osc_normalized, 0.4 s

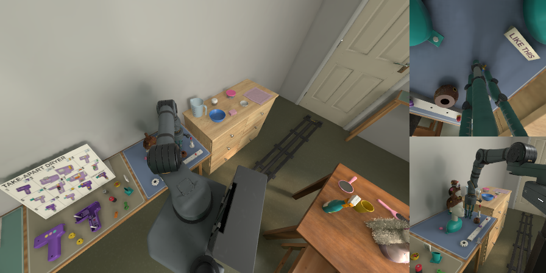R 423 -421 15, 4 -3 -100, 81 -58 5, 31. Base. Camera -31 100 979, 24 -56 -79, -92 -39 0

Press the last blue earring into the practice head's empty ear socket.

[0.000, 0.000, 0.000, 0.000, 0.000, 0.000, 0.77, 0.000, 0.000, 0.000]
